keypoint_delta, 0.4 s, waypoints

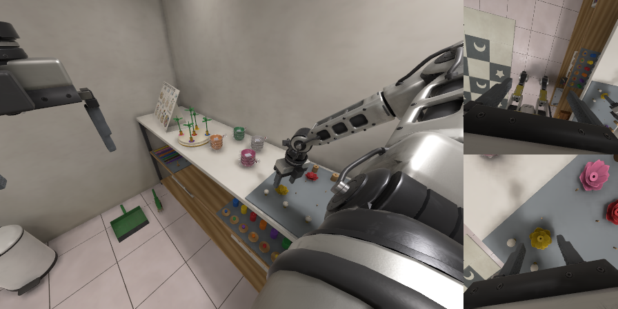R 207 439 437, -5 99 13, 94 0 34, 64. L -247 132 179, 0 100 0, 71 0 71, 110. Base. Head -45 35. Camera 502, 0 57 82, 100 0 0

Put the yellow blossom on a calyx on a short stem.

R498536501501501497500501498 L500500500 B500500500
